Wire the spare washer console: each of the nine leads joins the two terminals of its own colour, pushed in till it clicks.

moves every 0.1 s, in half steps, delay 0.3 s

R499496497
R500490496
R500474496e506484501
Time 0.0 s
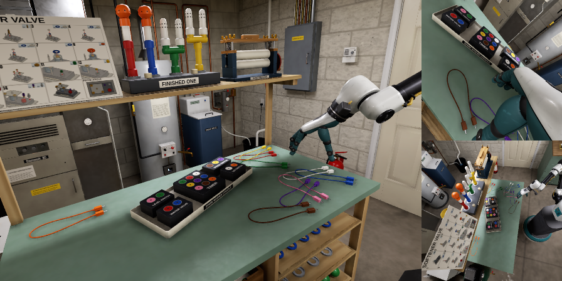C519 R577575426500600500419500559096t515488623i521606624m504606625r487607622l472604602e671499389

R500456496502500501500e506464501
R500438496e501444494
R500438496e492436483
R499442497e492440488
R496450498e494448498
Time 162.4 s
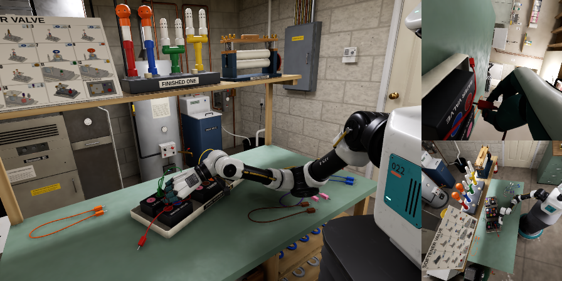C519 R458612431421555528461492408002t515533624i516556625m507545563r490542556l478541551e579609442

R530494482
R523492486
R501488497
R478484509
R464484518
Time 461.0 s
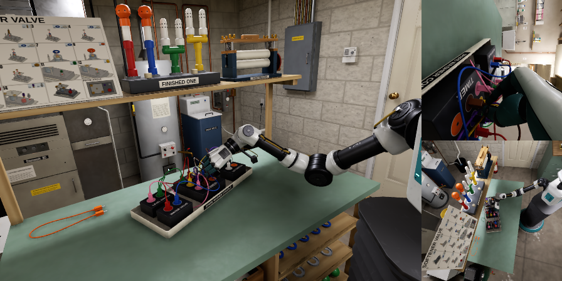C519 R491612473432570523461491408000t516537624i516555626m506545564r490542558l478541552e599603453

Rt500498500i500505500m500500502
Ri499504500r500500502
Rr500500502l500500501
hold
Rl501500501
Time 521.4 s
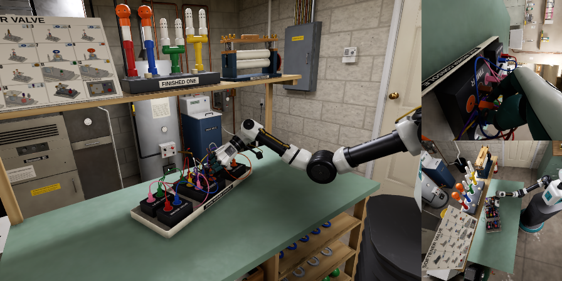C519 R498612481434570528460499408002t515534624i516557625m506545563r490542556l478542551e597595443

R508500467
R503500454
R492496455500500500500
R482496454
R479498463
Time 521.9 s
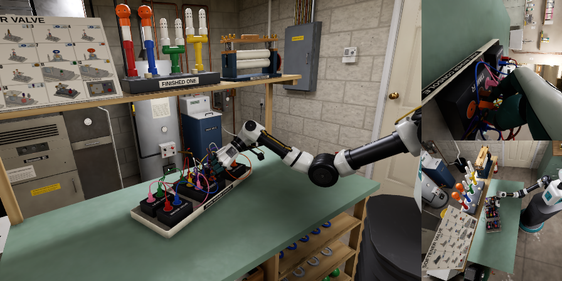C519 R499613477435570527460499408002t515534624i516557625m506545563r490542556l478542551e597597441

R491496484
R505492510
R515492532
R515492543
R510492546
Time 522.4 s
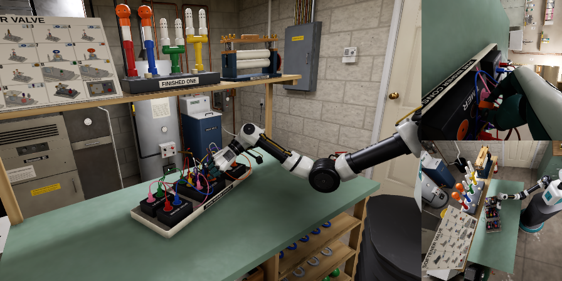C519 R496613470435571527460498408002t515534624i516557625m506545563r490542556l478542551e595599435

R505492539
R503494524
hold
hold
hold
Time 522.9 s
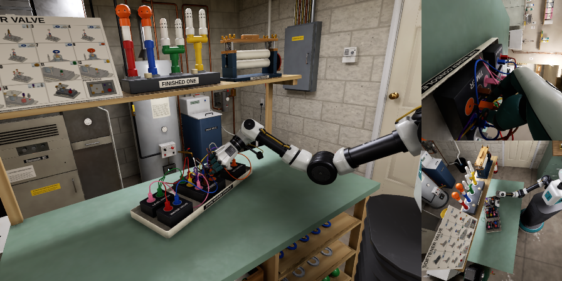C519 R498612480435571527460498408002t515534624i516557625m506545563r490542556l478542551e596596442

hold
R501498496
hold
hold
R501496496
hold
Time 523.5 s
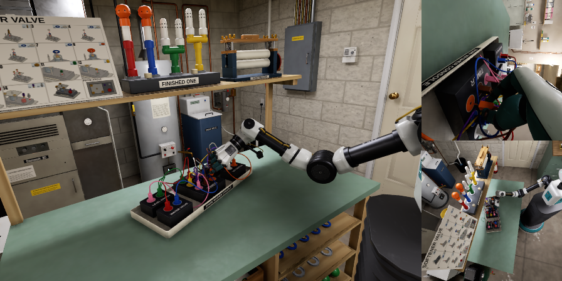C519 R498612481435571527460498408002t515534624i516557625m506545563r490542556l478542551e597595443

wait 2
R504498498493514507500
R506500500488528516500
R508502500484536521500
R507500498484536521500
R505502497488524513500
R503504497
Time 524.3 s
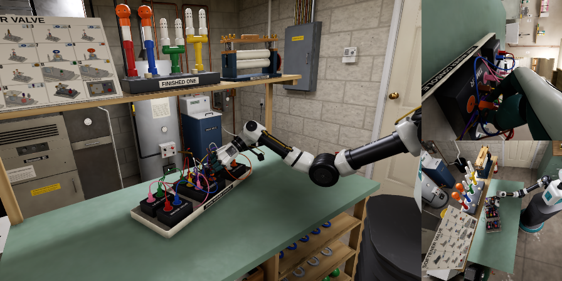C519 R499612481434569530453493412002t515534624i516557625m506545563r490542556l478542551e600599441

R500504497501502501500
R500504497
R500502497
R501500499
hold
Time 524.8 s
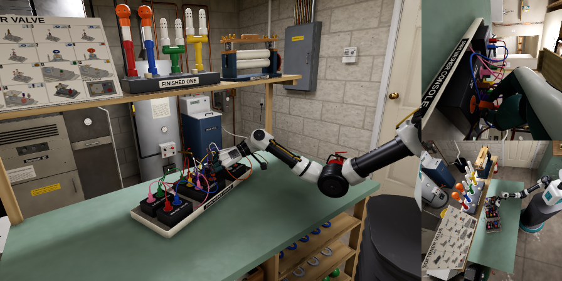C519 R500613481433565536440481423002t515534624i516557625m506545563r490542556l478542551e605606438

hold
hold
hold
R498498496504500493500
R496498496506500487500
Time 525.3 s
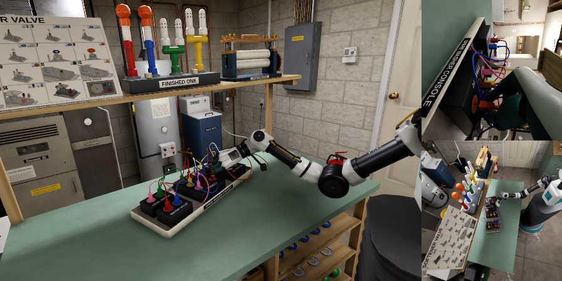C519 R500614481433565537440481422002t515534624i516557625m506545563r490542556l478542551e605607437

R493498493507500483500
R493500493509500481500
R494502495509500481500
R496502496508500485500
R498504496504500490500
